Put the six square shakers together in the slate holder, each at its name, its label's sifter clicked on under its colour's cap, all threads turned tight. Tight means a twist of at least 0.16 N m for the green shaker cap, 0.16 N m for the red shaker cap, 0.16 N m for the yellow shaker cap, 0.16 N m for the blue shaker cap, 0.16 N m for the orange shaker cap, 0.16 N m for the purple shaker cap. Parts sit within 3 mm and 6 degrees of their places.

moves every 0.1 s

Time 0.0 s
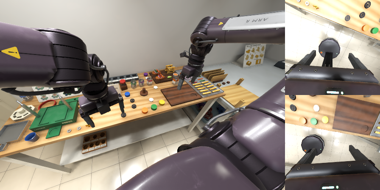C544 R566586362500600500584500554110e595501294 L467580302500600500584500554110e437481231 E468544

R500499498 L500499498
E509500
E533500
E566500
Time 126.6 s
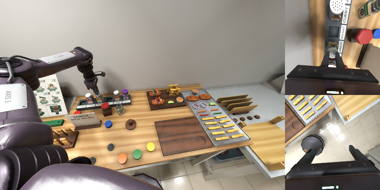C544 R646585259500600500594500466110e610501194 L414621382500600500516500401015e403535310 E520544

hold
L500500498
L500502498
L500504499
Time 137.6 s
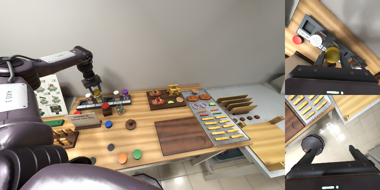C544 R646586259500600500594500466110e610501194 L414620382500600500573500568047e404535310 E520544

hold
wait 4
L501498498
L501498497
hold
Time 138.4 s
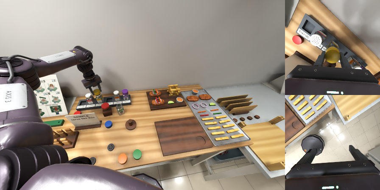C544 R646586259500600500594500466110e610501194 L414620382500600500573500568047e404535310 E520544

hold
hold
L500503499
L500506498
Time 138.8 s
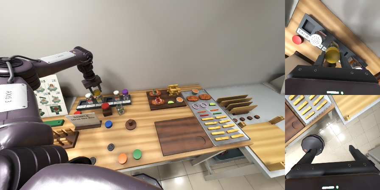C544 R646586259500600500594500466110e610501194 L414621382500600499573500568047e404536310 E520544

L500509498501500500500
L500511499
L500510498
L500508499500504500500
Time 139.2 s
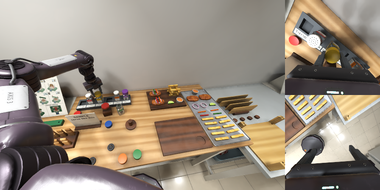C544 R646586259500600500594500466110e610501194 L414625381500600500574500568047e403537310 E520544

L500504499500524500500
L500501498500545500500e505495503
L500501498500555500500
L500501498500558500500
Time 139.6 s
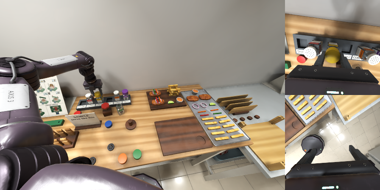C544 R646586259500600500594500466110e610501194 L414626382500600501600500508047e404536310 E520544

L500501499500558499500e503502503
L500501499499558500500
L501501498500558500500e503502503
L501501498500558500500
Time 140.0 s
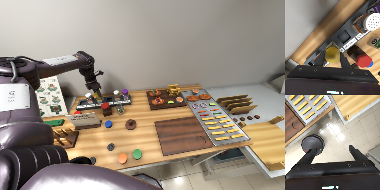C544 R646586259500600500594500466110e610501194 L414626382500600500578500437047e404536311 E520544

L501501498500558499500e502501502
L501501498499558499500
L500501498499558500500e503503503
L500501498500558500500
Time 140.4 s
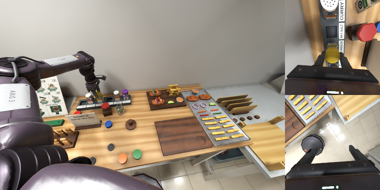C544 R646586259500600500594500466110e610501194 L414626382500600500491500400047e404536311 E520544

L500501498500558500500e502502502
L500501498500558500500
L500501498500558500500e502502502
L500501498500558500500
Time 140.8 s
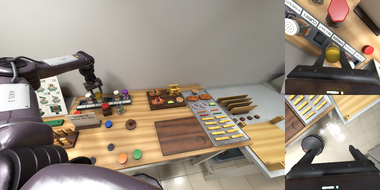C544 R646586259500600500594500466110e610501194 L414626382500600500418500443047e404536311 E520544

L500501498500558500500e503501503
L500501498500558500500
L500501498500558500500e503501503
L500501498500558500500
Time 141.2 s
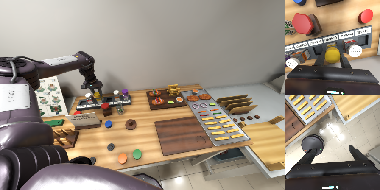C544 R646586259500600500594500466110e610501194 L414626382500600500403499526047e404536311 E520544

L500501498500558500500e502504503
L500501499499558500500
L500501499499558500500e503501502
L500501498500556500500
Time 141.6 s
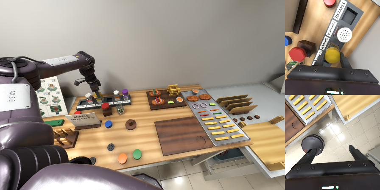C544 R646586259500600500594500466110e610501194 L414626382499600500457499590047e404536311 E520544

L500500498500548499500
L500499498500537499500
L500499498500524500500
L500499499500514500500
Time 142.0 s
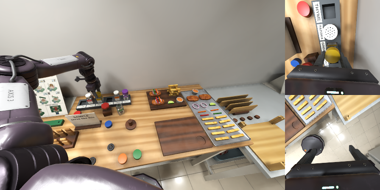C544 R646586259500600500594500466110e610501194 L414626381500600501505499600047e404534310 E520544

hold
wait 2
L500499498500500500510
hold
hold
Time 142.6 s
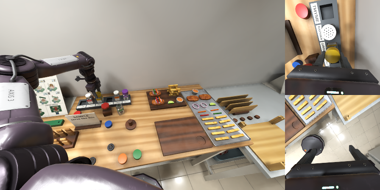C544 R646586259500600500594500466110e610501194 L414626381499600500508500600051e404534310 E520544

hold
hold
hold
L500499499500487500500
L500499499500464500500
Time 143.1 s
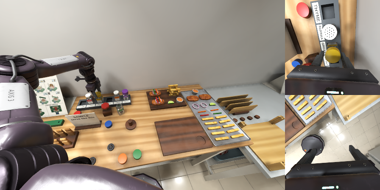C544 R646586259500600500594500466110e610501194 L414626381500600500500500600057e404535310 E520544

L500499499500448500500
L499500499500443500500
L500500499500443500500
L500499498500443500500
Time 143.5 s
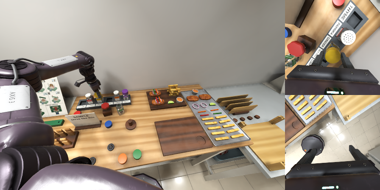C544 R646586259500600500594500466110e610501194 L414626382500600500427500568057e404538311 E520544

L500499498501443500500
L499499499501442500500e501502501
L500499499500442500500
L500499499500443500500
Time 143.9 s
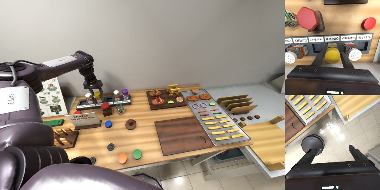C544 R646585259500600500594500466110e610501194 L414626382500600500401500487057e403540310 E520544

L500499498500443500500
L500499499500442500500e503502503
L500499499500442500500
L500500499500443500500e503498502
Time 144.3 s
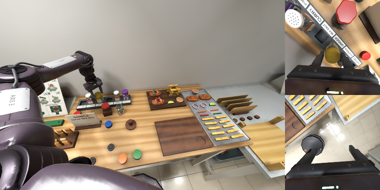C544 R646586259500600500594500466110e610501194 L414626382500600500446500416057e403542310 E520544

L499500498500442500500
L500498499500442500500
L500499498500443500500e504498503
L500500498500443500500
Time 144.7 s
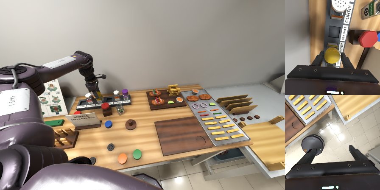C544 R646586259500600500594500466110e610501194 L414626381500600500530500405057e403541310 E520544

L500499499500442500500
L499500498500442500500e504498503
L500499499500446500500
L500498499500452500500
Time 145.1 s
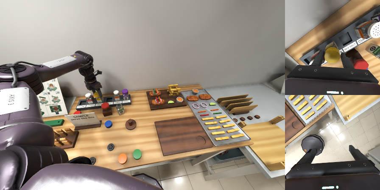C544 R646585259500600500594500466110e610501194 L414626382500600500592500460057e403541310 E520544

L500499498500465500500
L500500498500484500500e503497502
L500499499
hold
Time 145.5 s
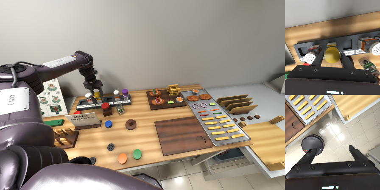C544 R646585259500600500594500466110e610501194 L414626381500600500600500491057e403541310 E520544

hold
L500499499500500500486
hold
hold
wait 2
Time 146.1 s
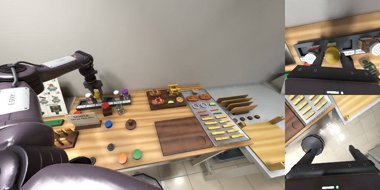C544 R646585259500600500594500466110e610501194 L414626381500600500600500491048e403541310 E520544

hold
L500499499500500500492
hold
L500500498500512500500
L500501498500533500504
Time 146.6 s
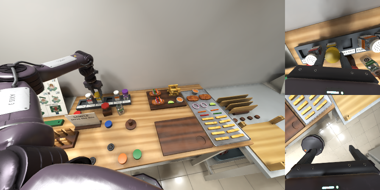C544 R646585259500600500594500466110e610501194 L414626382500600500597500477047e403540310 E520544

L501501498500548500500
L501501498500553500500
L501502499500554499500
L500502499500554499500
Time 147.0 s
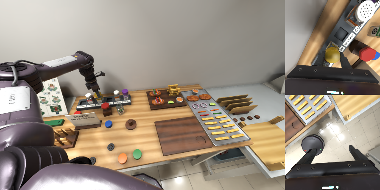C544 R646585259500600500594500466110e610501194 L414626382500600500552500415047e403539311 E520544

L501501498500553500500e505492503
L501501498500553500500
L501502498500554499500
L501502498500554499500
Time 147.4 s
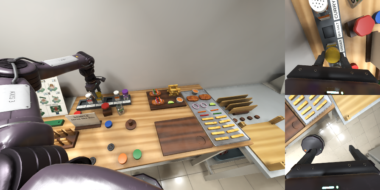C544 R646586259500600500594500466110e610501194 L414626382500600500475500403047e404537311 E520544

L501501498500554500500
L501501498499554500500
L501501498499553499500e503503503
L501502498500553499500
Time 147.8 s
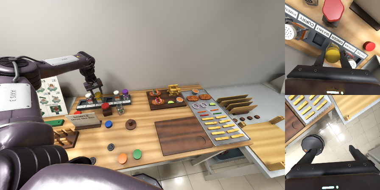C544 R646586259500600500594500466110e610501194 L414626382499600500413499451047e405536311 E520544

L500502498500554499500e500504501
L501501498500554499500
L501501498500553499500e501504502
L501501498500553500500
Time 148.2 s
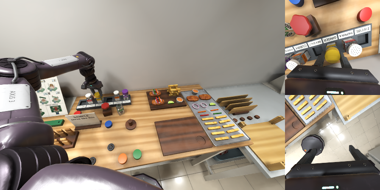C544 R646586259500600500594500466110e610501194 L414627382499600500404499529047e404536311 E520544

L501501498499554499500
L501501498499554499500e503500502
L501501498500549499500
L501501498500540499500e500504501
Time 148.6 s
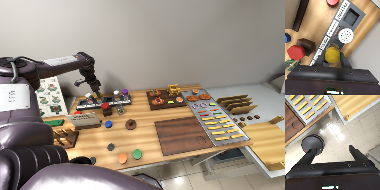C544 R646586259500600500594500466110e610501194 L414627382500600501449499586047e404536310 E520544

L500501498499529500500
L500501498499519500500
L500501498500512500500
hold
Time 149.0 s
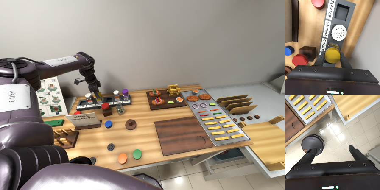C544 R646586259500600500594500466110e610501194 L414627382500600500469499595047e404536311 E520544

L500501498500503500500
hold
hold
L500501498500502500511
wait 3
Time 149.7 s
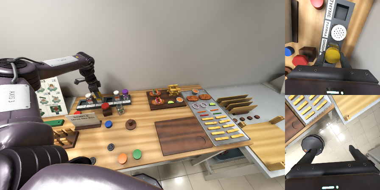C544 R646586259500600500594500466110e610501194 L414627382500600501470499595051e404536310 E520544

hold
hold
L500490498
L500475498
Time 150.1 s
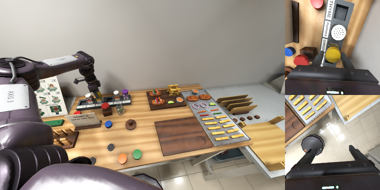C544 R646586259500600500594500466110e610501193 L414624381500600500472500596058e404536310 E520544

L503461494
L509452484
L515460474e488484484
L519481467e486489483
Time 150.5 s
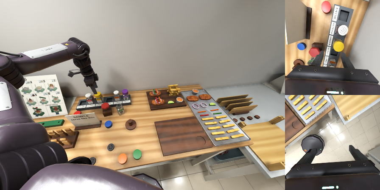C544 R646586259500600500594500466110e610501194 L419607374500600501472499596058e399530304 E520544

L517499469e488497487
L511508480
L505508490
L502504496
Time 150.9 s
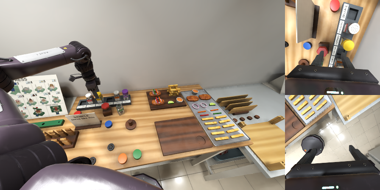C544 R646586259500600500594500466110e610501194 L423610367499600501471499596058e394530300 E520544

hold
hold
hold
B499501500
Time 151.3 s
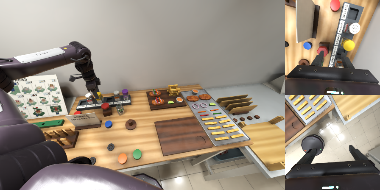C544 R646586259500600500594500466110e610501194 L424610366500600500471499596058e394531300 E520544

B497505500
B494511500
B490517500
B487523500
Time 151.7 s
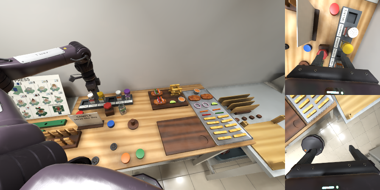C544 R646586258500600500594500466110e610501194 L423610366499600500471499596058e394530299 E520544

B484529501
B482533501
B479538500
B477542500
